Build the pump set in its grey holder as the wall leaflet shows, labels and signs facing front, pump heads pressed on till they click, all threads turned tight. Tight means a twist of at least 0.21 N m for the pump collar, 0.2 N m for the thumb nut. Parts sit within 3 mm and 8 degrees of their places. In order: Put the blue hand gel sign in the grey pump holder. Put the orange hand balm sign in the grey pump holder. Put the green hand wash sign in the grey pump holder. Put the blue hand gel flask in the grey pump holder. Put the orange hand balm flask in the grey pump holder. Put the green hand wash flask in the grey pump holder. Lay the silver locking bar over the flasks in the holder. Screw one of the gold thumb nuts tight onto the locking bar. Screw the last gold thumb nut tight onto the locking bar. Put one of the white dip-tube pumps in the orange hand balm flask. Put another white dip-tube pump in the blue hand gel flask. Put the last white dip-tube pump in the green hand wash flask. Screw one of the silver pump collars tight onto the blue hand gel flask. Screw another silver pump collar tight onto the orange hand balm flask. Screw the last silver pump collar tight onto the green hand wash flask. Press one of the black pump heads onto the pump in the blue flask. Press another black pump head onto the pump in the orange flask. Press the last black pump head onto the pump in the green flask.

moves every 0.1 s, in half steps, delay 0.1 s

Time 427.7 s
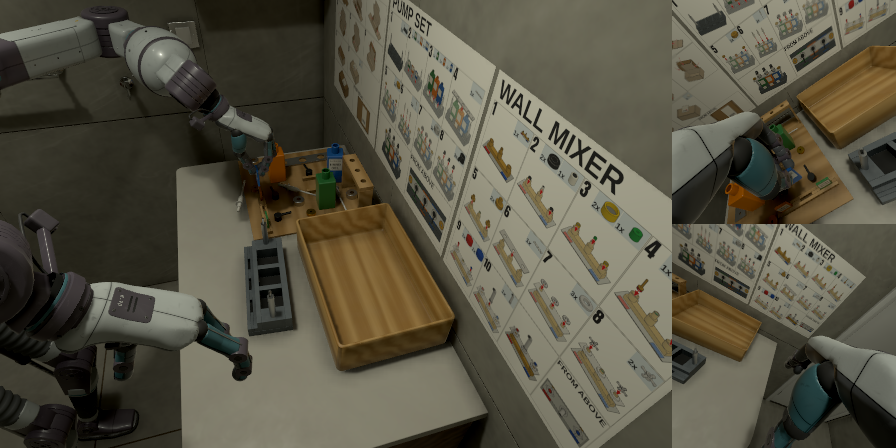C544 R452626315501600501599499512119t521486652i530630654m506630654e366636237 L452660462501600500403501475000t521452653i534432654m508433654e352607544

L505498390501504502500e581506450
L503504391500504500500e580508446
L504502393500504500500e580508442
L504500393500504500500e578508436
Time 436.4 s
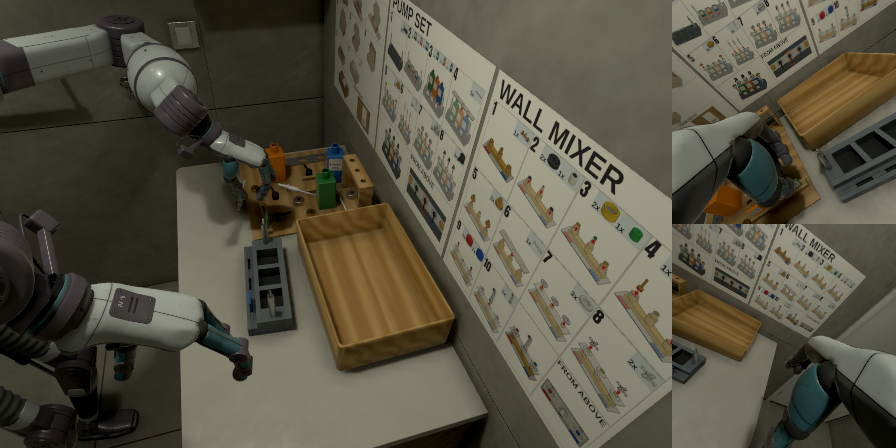C544 R452626315501600501599499512119t521486652i530630654m506630654e366636237 L450668452502600500402502478019t521461653i533422654m509422654e357611541

L491526611500496500500
L491524611498496501500
L492530604499496503500e427492532
L494536593500496500500e440492522
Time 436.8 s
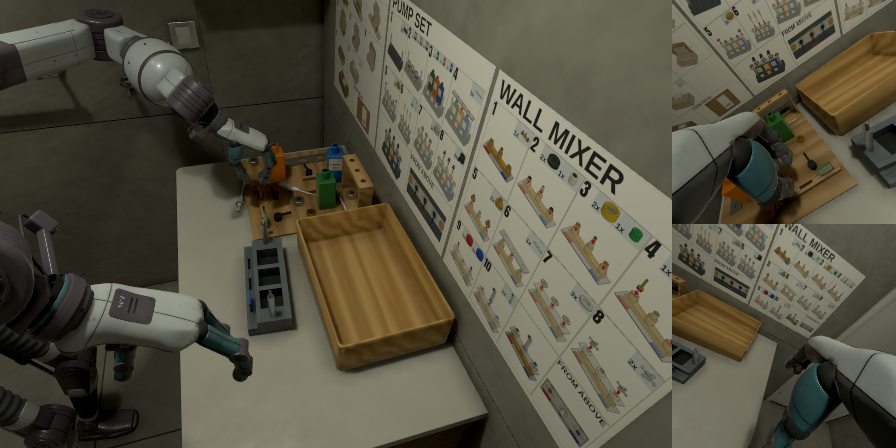C544 R452626315501600501599499512119t521486652i530630654m506630654e366636237 L448673475502600500403501475019t521461653i533422654m509422654e340611550

L496546564500496500500
L498556538
L500554515
L502540506
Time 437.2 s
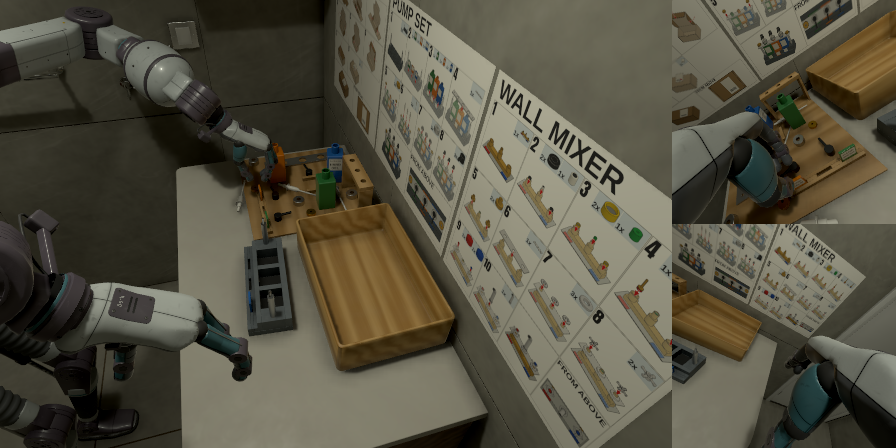C544 R452626315501600501599499512119t521486652i530630654m506630654e366636237 L447684487501600500404501474019t521461653i533422654m509422654e331611553

L500520500
hold
hold
L499500498
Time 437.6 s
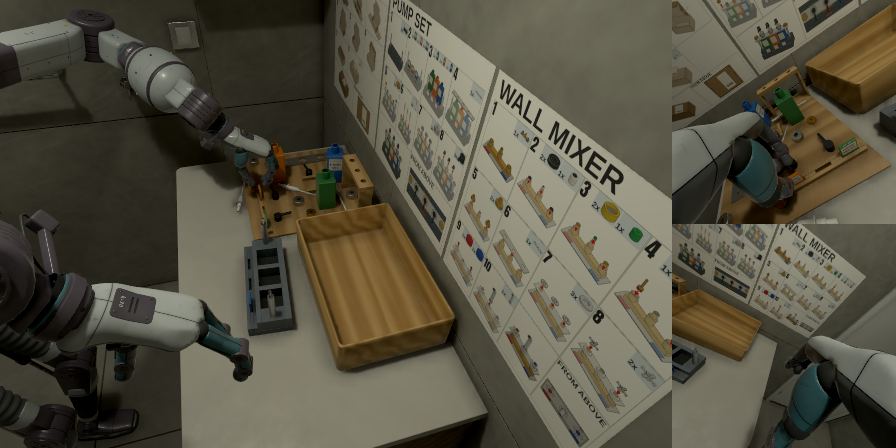C544 R452626315501600501599499512119t521486652i530630654m506630654e366636237 L447687487501600500404501474019t521461653i533422654m509422654e331613552

hold
hold
hold
L501510502
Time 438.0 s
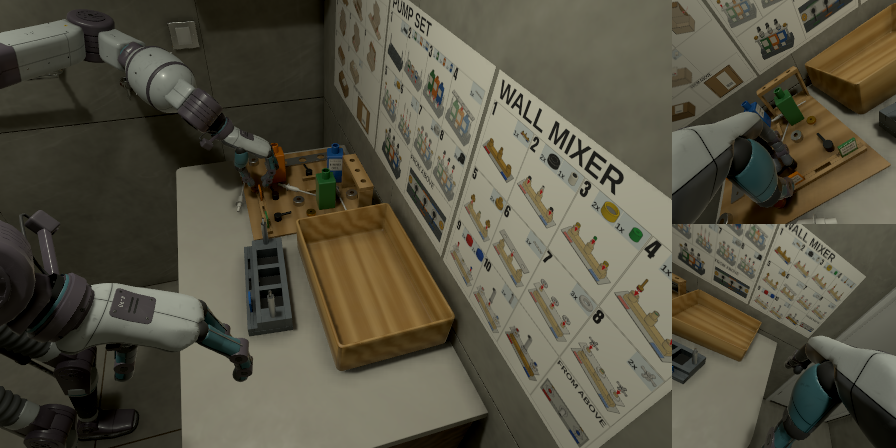C544 R452626315501600501599499512119t521486652i530630654m506630654e366636237 L448687487501600500404501474019t521461653i533422654m509422654e331613552

L503520501501500502500
L503526501
L503524501
L502522499
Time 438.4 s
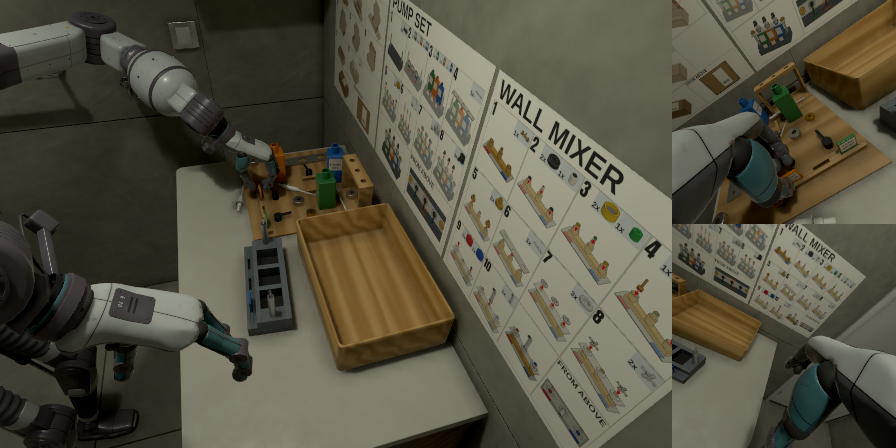C544 R452626315501600501599499512119t521486652i530630654m506630654e366636237 L448692487500600500404500474019t521461653i533422654m509422654e332614552

L500520500
L500512500502500499500
hold
hold
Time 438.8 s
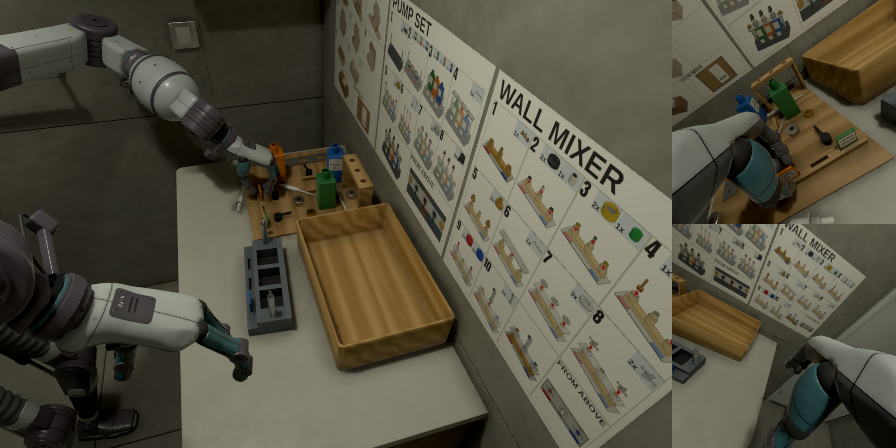C544 R452626315501600501599499512119t521486652i530630654m506630654e366636237 L448695487500600501404500474019t521461653i533422654m509422654e332615551

hold
Lt500497500i500503500m500503500
Lt500496500i500505500m500504500
hold
Lt500496500i500505500m500504500
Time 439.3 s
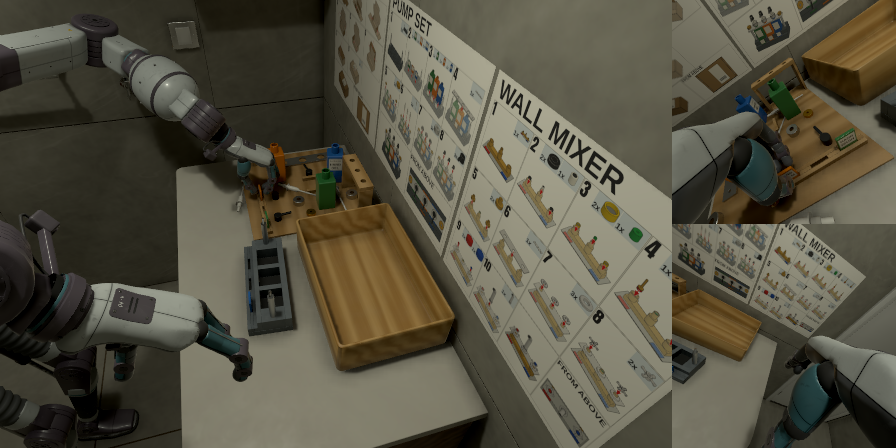C544 R452626315501600501599499512119t521486652i530630654m506630654e366636237 L448694487500600501404501474013t521459653i533426655m509425654e332615551

Li500505500m500504500
Lt500497500i500505500m500504500
Lt500497500i500505500m500504500
Lt500497500i500505500m500504500
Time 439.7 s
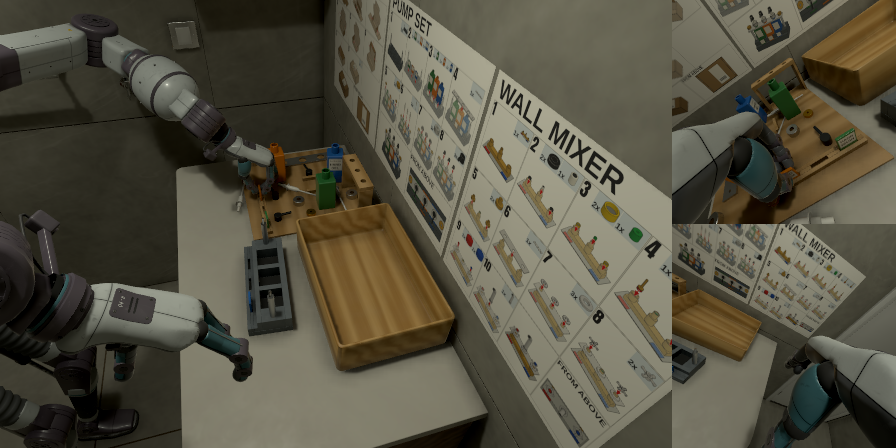C544 R452626315501600501599499512119t521486652i530630654m506630654e366636237 L448694487500600501404501474004t521455653i533432655m509430654e332615551

Lt500501500i500501500m500504500
Lt501496499i500503499m500501499
Lt502486495i499506497m500504497
Lt502477492i498510496m499507496
